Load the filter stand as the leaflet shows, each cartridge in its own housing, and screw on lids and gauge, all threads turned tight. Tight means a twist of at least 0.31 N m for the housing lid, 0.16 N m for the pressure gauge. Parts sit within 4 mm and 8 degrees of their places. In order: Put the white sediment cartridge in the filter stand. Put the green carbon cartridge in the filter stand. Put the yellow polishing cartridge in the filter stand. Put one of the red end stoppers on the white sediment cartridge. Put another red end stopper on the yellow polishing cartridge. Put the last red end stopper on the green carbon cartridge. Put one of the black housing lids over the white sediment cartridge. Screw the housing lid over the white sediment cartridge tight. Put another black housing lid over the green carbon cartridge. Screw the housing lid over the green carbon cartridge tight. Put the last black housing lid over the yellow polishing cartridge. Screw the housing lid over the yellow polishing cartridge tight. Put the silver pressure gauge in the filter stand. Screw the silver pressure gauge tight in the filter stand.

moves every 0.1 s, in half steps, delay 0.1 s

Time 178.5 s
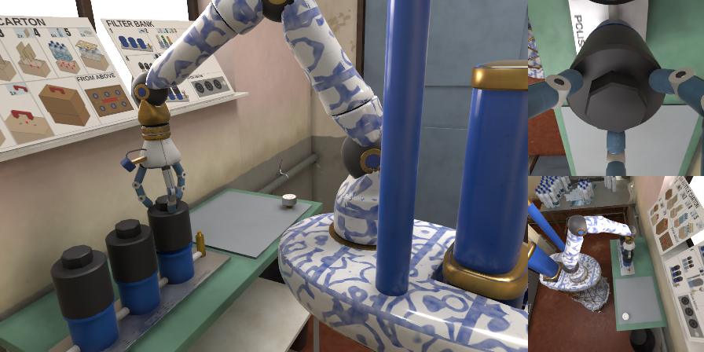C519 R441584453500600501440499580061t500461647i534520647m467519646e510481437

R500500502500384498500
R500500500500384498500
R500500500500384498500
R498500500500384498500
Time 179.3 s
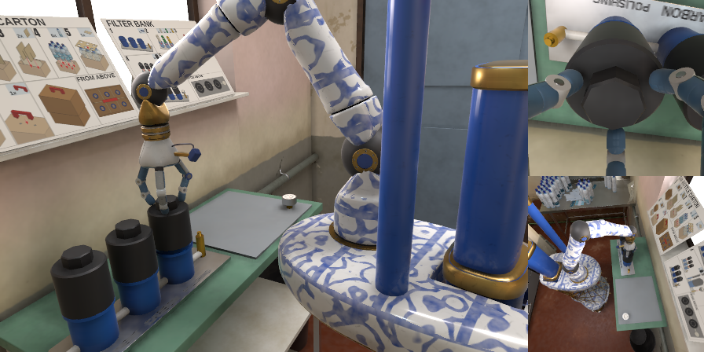C519 R440584453500600500431500427061t500461647i534520647m467519646e511481446

R500500500502384498500
R500500500500384498500
R500500502500384500500
R500500502500384500500
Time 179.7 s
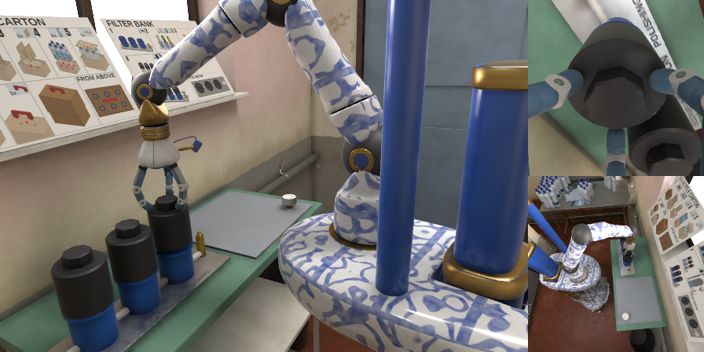C519 R440584453500600500511500401061t500461647i534520647m467519646e511482450

R500500500502392498500
R500500500502432500500
R500498500500476500500
hold
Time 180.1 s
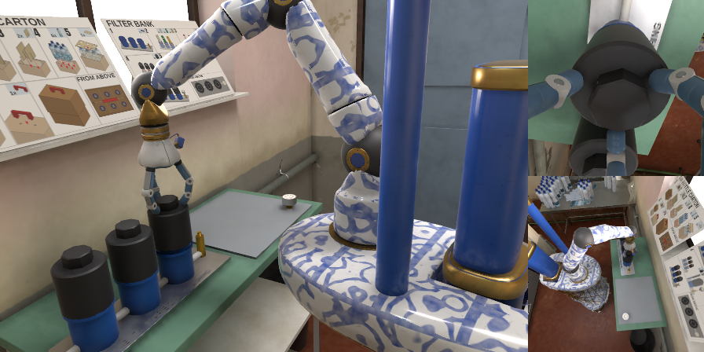C519 R440584453500600501567501425061t500461647i534520647m467519646e512483455

hold
R500500498t500503500i497498500m502499500
R502500498500502500500t500505500i495497500m504498500
R504500498t500505500i495497500
R504500498500500500500t500505500i495497500m504498500
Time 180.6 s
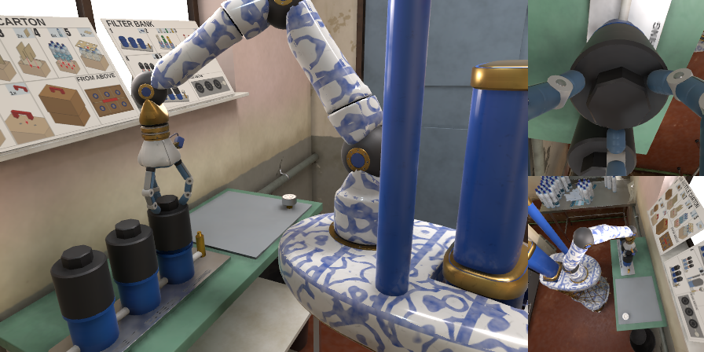C519 R440584453500600500567500426057t500464647i531518647m468518646e512483455

Rt500505500i495497500m504498500
Rt500505500i495497500m504498500
Rt500500499i499500499m504498500
Rt500499499m504497500
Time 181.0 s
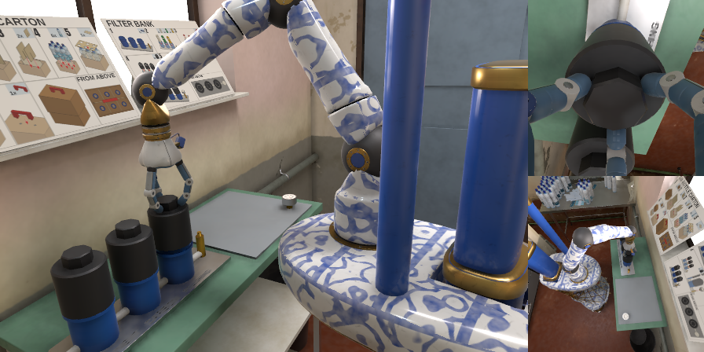C519 R441584453500600501567500426047t500469647i527516647m473516646e513483455

Rt500507498i491495497m506496498
R500498500500506500500t500517495i480488492m516490493
R500498500500534500500t500525491i470482485m525485486
R500498500500564502500t500525489i469482483m527483484
R500498500500590502500
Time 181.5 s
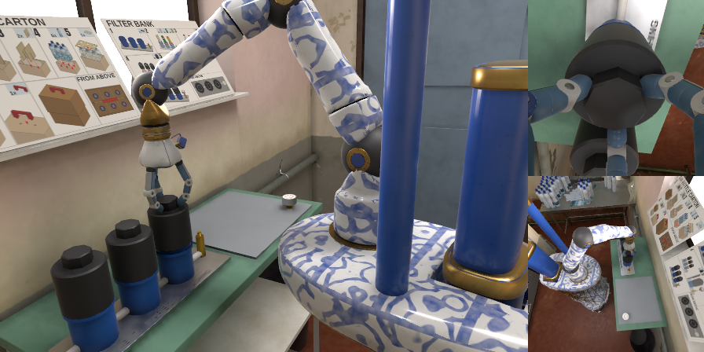C519 R441584453500600500559500419043t500470646i526515646m476515646e512483454

R502498500498608502500
R502498500498616502500i471481484
R502498500500618502500
R502498498500616500500
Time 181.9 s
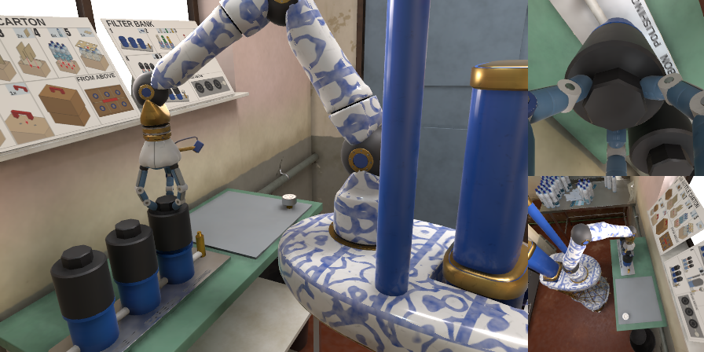C519 R441584453500600500488500401042t500470646i525515646m475515646e512482450

R502498498498616502500
R502498498498616502500
R502498498500616502500
R502498498500616502500
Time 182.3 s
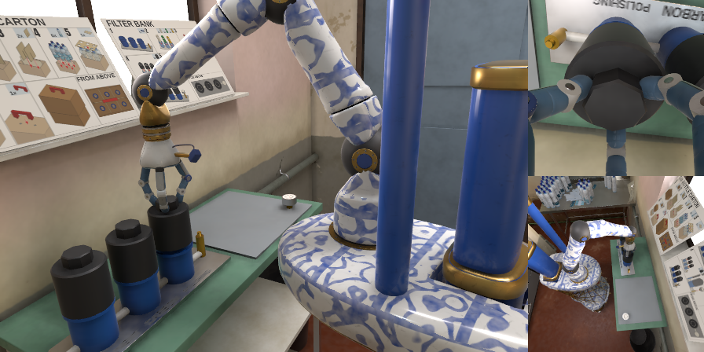C519 R441584453500600500416500445042t500470646i524516646m475515646e511481445

R502498498500616502500i473480484
R502498496500616502500
R502498496500616502500
R502498496500618502500
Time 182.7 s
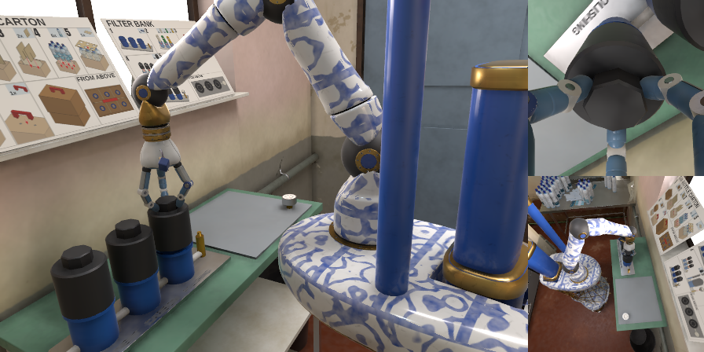C519 R441585454500600500404500528042t500471646i524516646m475515646e510481441

R502496496500616502500
R500496496500616502500t500524490i473479483
R500498496500616502500
R500498496500616502500
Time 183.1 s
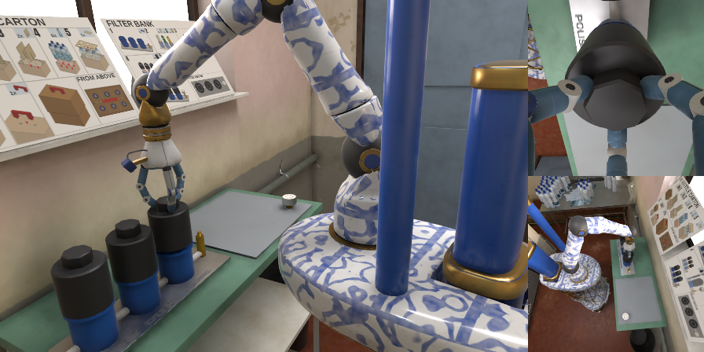C519 R441585454500600500460500592042t500471646i525516647m476515646e509481437

R500496496500616502500
R500496496500618502500
R498496496500616502500
R498496498500616502500
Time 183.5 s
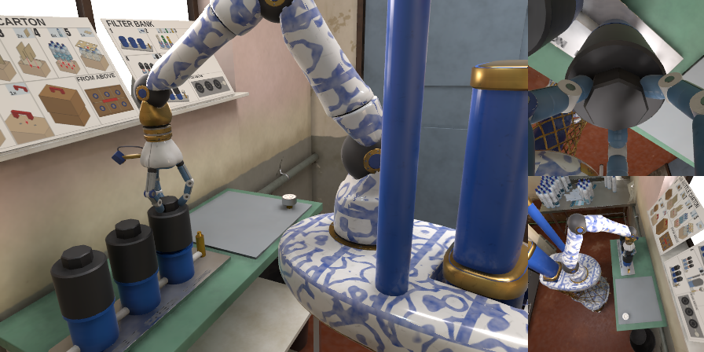C519 R441585453500600500545500589042t500471646i526515647m476516646e509481433

R498496498500616502500e494504469
R500496498500616500500i472479483m526481484
R500496498500608500500
R500496500500568500500
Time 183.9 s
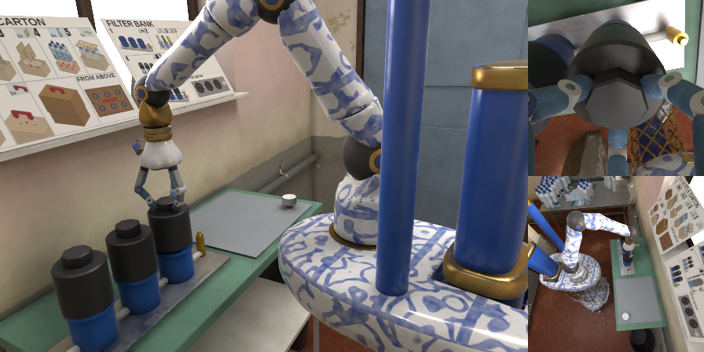C519 R441585453500600500597500524042t500470646i526515647m476516646e507482428

hold
R500496500500504500500
hold
Rt500519493i478484488m519485489
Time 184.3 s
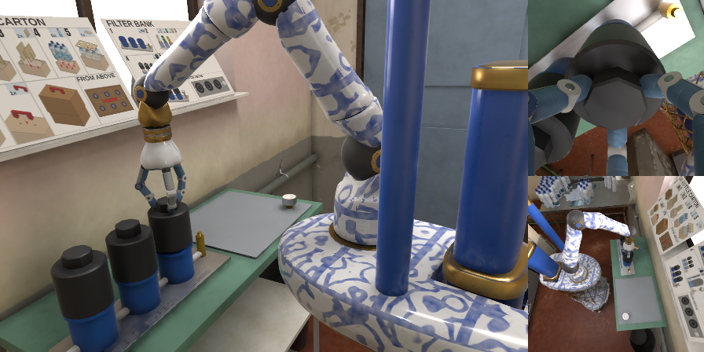C519 R441585453500600500600500494042t500470646i526515647m476515646e507482426

R500496500500502500500t500506498i492494497m507495497
Rt500499500i501500500m499500500
Rt500499500i501500500m499501500
Rt500499500i501501500m499500500
R500500500t500498500i501501500m498500500
